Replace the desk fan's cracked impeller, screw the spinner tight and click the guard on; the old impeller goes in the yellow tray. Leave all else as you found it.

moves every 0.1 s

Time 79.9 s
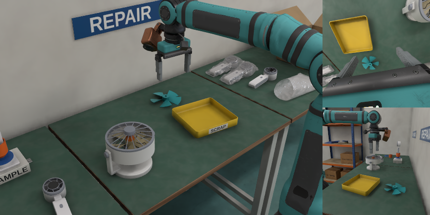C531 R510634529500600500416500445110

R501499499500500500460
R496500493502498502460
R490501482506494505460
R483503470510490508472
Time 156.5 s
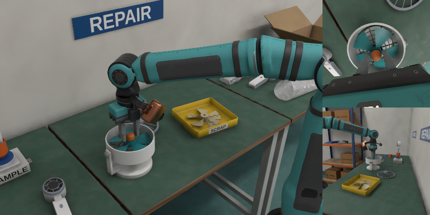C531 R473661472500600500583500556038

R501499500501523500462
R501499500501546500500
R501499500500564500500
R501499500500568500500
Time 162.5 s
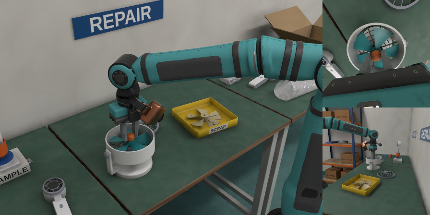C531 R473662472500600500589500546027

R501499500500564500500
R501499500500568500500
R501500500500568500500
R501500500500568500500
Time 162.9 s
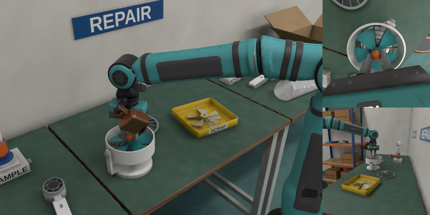C531 R473662472500600500597500477026

R501500500500568500500
R501500500500568500500
R501501500500568500500
R501501500500568500500
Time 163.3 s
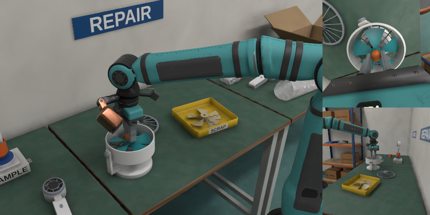C531 R473662472500600500540500408026

R501501500500569500500
R501501500500569500500
R501501500500568500500
R501502500500568500500
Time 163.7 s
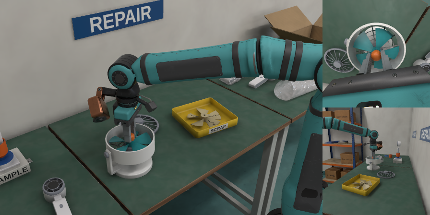C531 R473662472500600500469500405026

R501502500500568501500
R501502500500568501500
R501502500500568501500
R501503500500568500500
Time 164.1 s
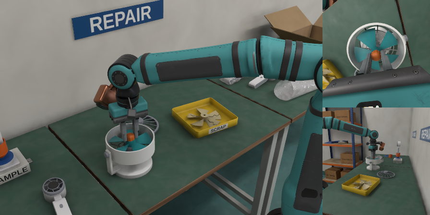C531 R473662472500600500406500467026

R501503500500568500500
R501503500500568500500
R501503500500568501500
R501503500501567501500
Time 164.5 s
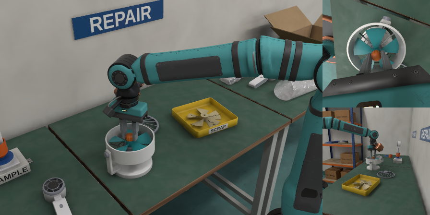C531 R473662472500600500412500547026

R501503500501557500500
R501503500500545500500
R501503500500532500500
R501502500500525500500
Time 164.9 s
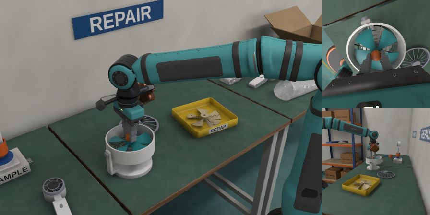C531 R473662472500600500445500584027

R501501500500520500500
R501499500500516500500
R501499500500510500500
hold
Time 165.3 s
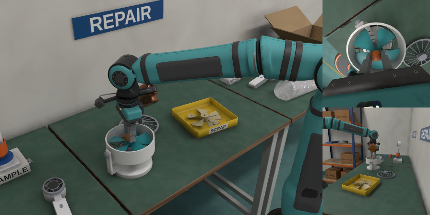C531 R473662472500600500459500591027

hold
hold
R501499500500502500529
hold
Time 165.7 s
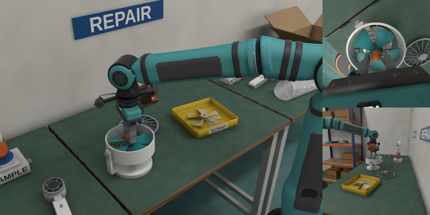C531 R473662472500600500460500592037

hold
hold
R501490499
R501475500500499501500
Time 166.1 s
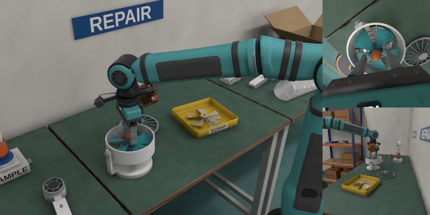C531 R473661472500600500461500592056

R501461505501493503500
R502455516503482507500
R502464528507469510500
R501481538511458514500
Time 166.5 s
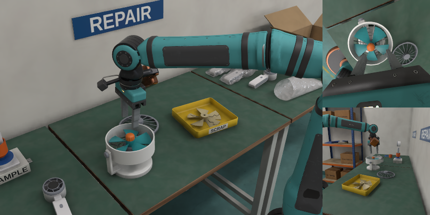C531 R473648478492600504441492580056

R501497544515452514500
R501507547519450514500
R502510549524450512500
R502510549528451511500
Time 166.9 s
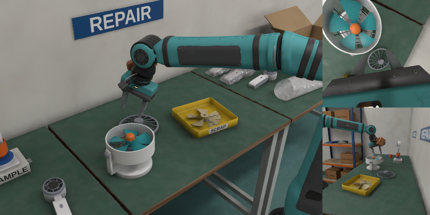C531 R473650494471595515410468529056

R503510549531452508500
R503511548534454506500
R503510548537456503500
R503510548540458500500
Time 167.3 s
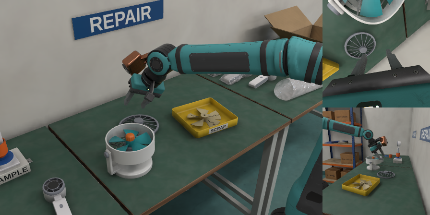C531 R474653511453583530414465463056

R503514547541462498500
R503522545541465496500
R503530536534473496500
R502536522522484497500
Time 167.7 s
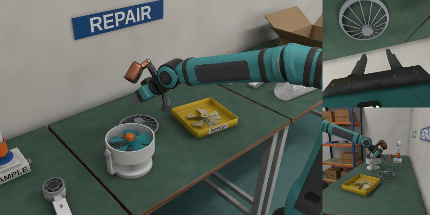C531 R475662526443569543436495423056

R501534509511493498500
R501526502
R502515500501500500500
hold
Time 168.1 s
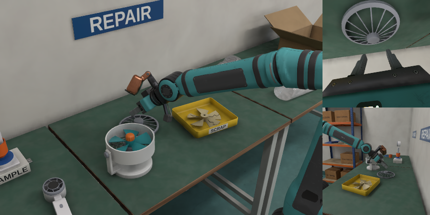C531 R475670527442567545439500421056

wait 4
R500499499
hold
hold
R500499499
hold
hold
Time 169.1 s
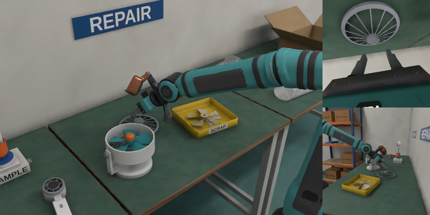C531 R475671527442567545438500421056

hold
R500509500
R500518499
R500525499
R501523499
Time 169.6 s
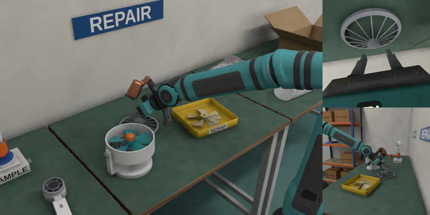C531 R475675527442568545438500421056

R501517499
R501511499
R501506499
hold
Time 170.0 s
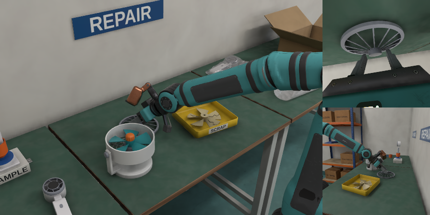C531 R475681527442567545438500421056

hold
hold
R500498500500500500460
R500498500500500500460
R500498500500500500460
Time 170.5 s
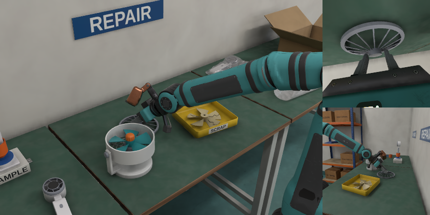C531 R475681527442568545438500421035

R501499499500500500465
R501496499
R501482499
R501464500
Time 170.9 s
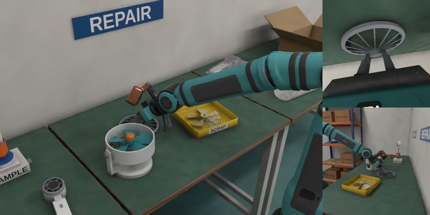C531 R475680527442568545438500421034

R501449500
R501441499
R501438498
R501438496500499500500
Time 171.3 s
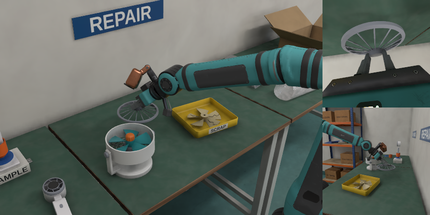C531 R475664527442568545438500421034

R500442484500497500500
R499450470500494500500
R498465451501492501500
R498480439500489501500
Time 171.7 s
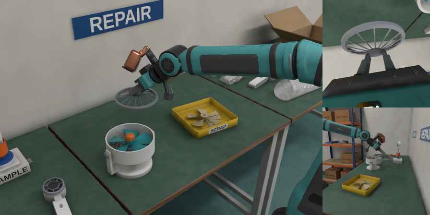C531 R474644518440568542443500418034

R497492431500488501500
R497497429499487500500
R497500428500487500500
R498500429499487500500
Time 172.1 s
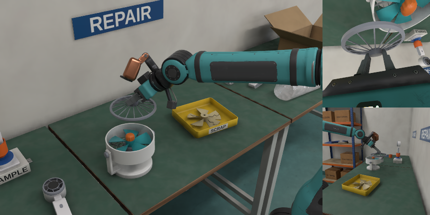C531 R473642494434567534455501411034

R498503434499487500500
R498506442499489500500
R498513460499492500500
R499517477
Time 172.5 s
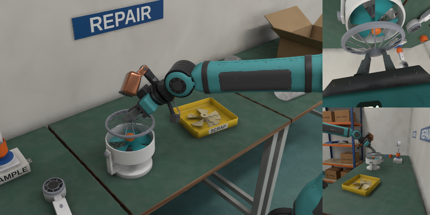C531 R472644474431567525467500406034

R500515491500498500500
R501510497
hold
hold
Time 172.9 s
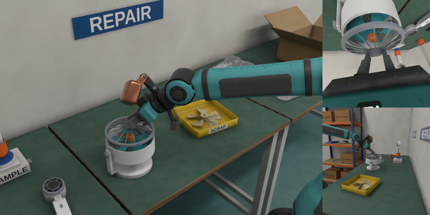C531 R472648472430568523468500405034

hold
R500505499
R500511500
R500515500
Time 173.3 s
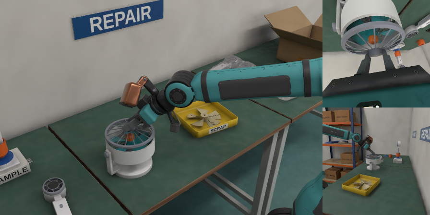C531 R471651472430568524468500405034

R501513500
R501508499
hold
hold
hold
